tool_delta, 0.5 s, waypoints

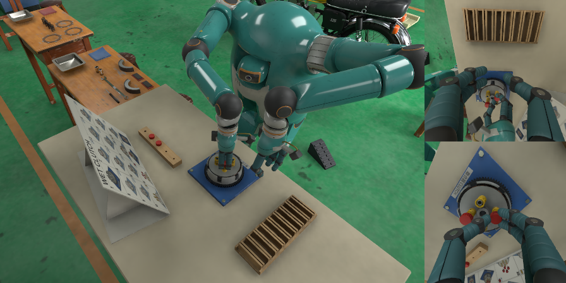R 51 741 616, 0 100 1, -7 1 -100, 10, tips 0 -15 145, 12 12 146, -12 12 146. L 159 643 510, 1 100 0, -76 1 -65, 27, tips 0 23 145, 12 -22 146, -12 -22 146. Base. Camera 848, 1 72 69, 100 -1 0

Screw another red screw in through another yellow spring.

R502501499500500636490t500520490i500485493m500485493 L500500500500500500501t500501500i500499500m500500500 B500500500
